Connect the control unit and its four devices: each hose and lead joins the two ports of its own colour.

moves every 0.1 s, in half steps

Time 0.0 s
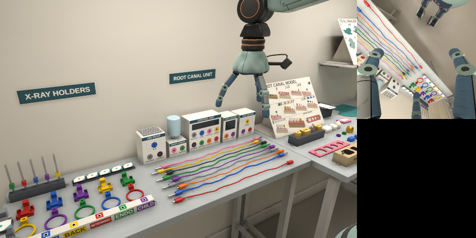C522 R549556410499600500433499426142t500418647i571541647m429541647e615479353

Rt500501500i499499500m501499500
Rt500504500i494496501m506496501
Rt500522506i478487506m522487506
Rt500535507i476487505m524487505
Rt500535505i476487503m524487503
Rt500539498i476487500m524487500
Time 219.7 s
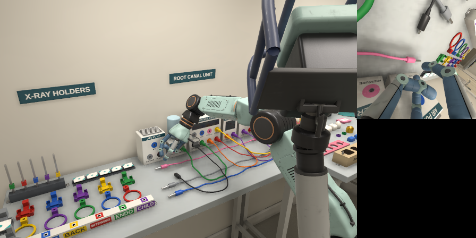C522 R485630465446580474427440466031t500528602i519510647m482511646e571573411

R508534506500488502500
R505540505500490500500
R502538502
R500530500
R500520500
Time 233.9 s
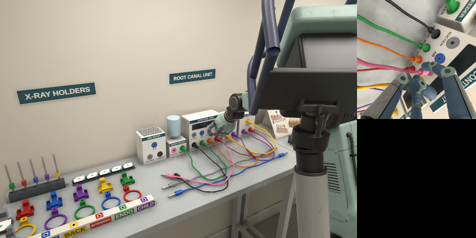C522 R543621498472579555463438569031t500528602i518510647m482510647e594551385

hold
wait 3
Ri493496500m507496500
hold
Ri492496499m508496499
Ri491495497m509495497
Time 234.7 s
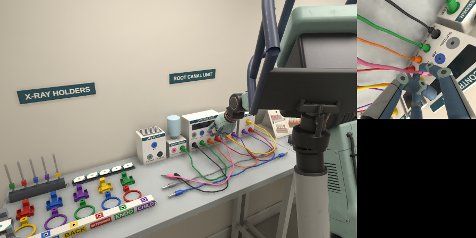C522 R543621498472579555463438570021t500528602i512507647m488507647e594551385

Ri491495496m509495496
Ri491495496m510495496
Ri490495496m510495495
Rt500500498
Rt500500497
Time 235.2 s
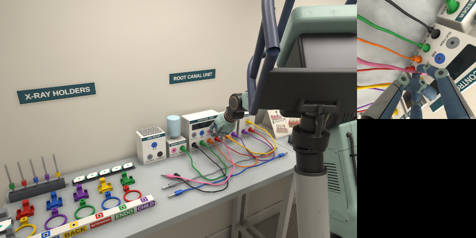C522 R543621498472579555463438569017t500528602i509504646m490504646e594551385

Rm510497495
hold
hold
R500498500498498500500
R498494502
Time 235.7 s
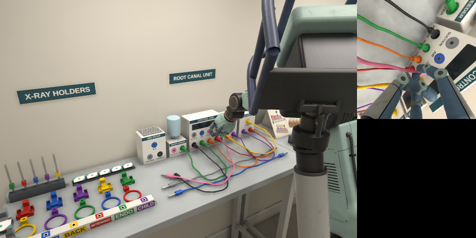C522 R543621498471579554463439570016t500528599i509503646m490503646e593551386

R495494507
R492496510
R491498514
R490498519502500500500
R488498521508500488500t500499499i492503498m510504497
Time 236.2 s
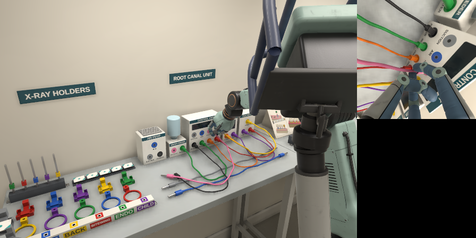C522 R541620500471579554463439570017t500528599i508495644m490496644e592552388

R486498522514500478500i493507499m509507498
R485498524505500495500i493510501m508510500
R486498528492500518500t500500501i491508499m511509498
R488500529486500530500
R488498527488498527500t500501502i490507498m511507498
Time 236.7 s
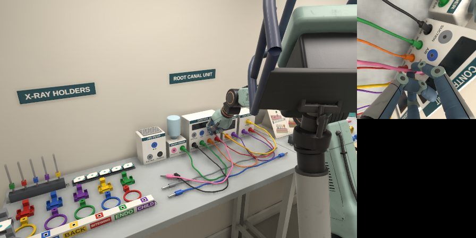C522 R540619504469580552464440571020t500527599i509491642m489491642e591554392

R486498528498498509500
R483498526510500490500
R482500522511500487500t500499498
R486500522
hold
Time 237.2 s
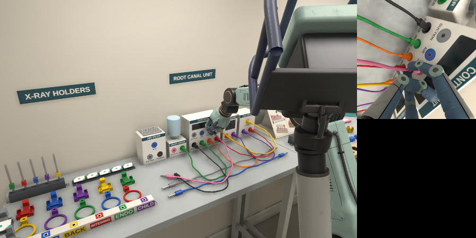C522 R538619506471580552462440571028t500527599i509484639m490484639e590555394

R488500521504500501500
Rm506510502
Rt500501501i494510502
R491502516
R498502502
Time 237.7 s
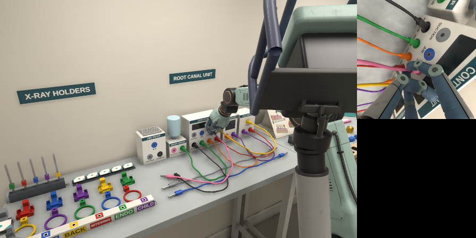C522 R538619507471580553462440570031t500528599i509481638m489481638e590556395

R506502490
R504502491t500500502
Rt500499499i492505499m508505499
R498500502i491503497m509503497
Ri491503497m510504497
Ri510505504m492504502
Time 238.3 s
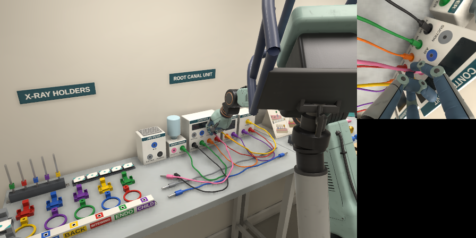C522 R539619505471579554462439570022t500527599i509489642m489489642e591554392

Ri506503500m494503500
Rt500501501i506503500m494503500
Ri506503500m494503500
Rt500501502i506509503m494509503
Rt500500502i505514504m496514504
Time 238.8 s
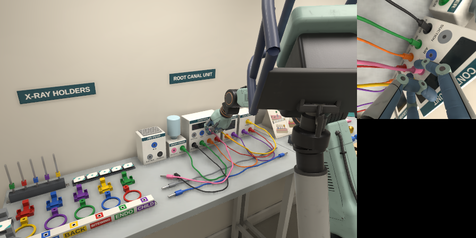C522 R539619505471579554463439570028t500528600i518495643m481494642e591554392

Rt500500501i502513504m499512504
Rt500499498i500509502m501510502
Ri499505501m502506501
Ri499503500
hold
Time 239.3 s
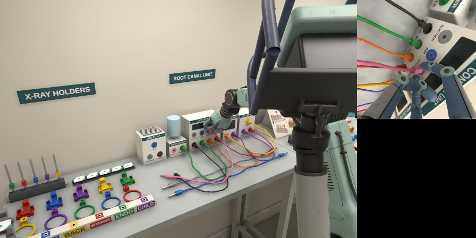C522 R539619505471579554463439570030t500527599i518509646m482510646e591554392

hold
Ri500501500
R500498498t500501501
R499484486t500501502
R497472470500496500500t500501502
R484472448500486500500t500501502
R466478430500478500500
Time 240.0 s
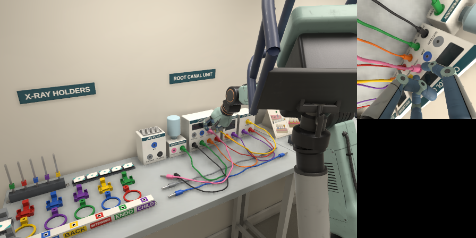C522 R537615499468579553460438568031t500528601i518510646m482510646e593552387

R448488415500472500500t500500501
R439498411498470498500
R432508409498468498500
R428516409498468500500
R426520408498468500500
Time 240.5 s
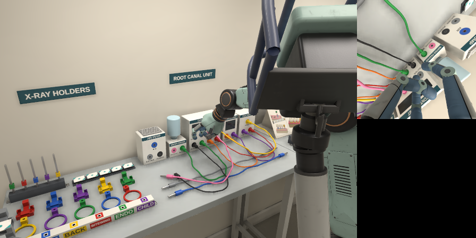C522 R520615475456579542442439554031t500528602i518510646m482510646e597549378

R427522410498470500500
R425526414498470500500
R426532416498468500500
R434534425498470500500
R442534435498476500500
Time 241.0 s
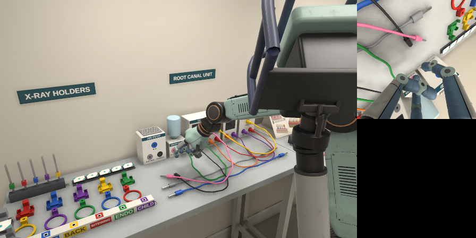C522 R500622451446580528429439537031t500528602i518510646m482510646e596549377

R456534450498482500500
R470532468500486500500
R483524481
R492516492
R497510497
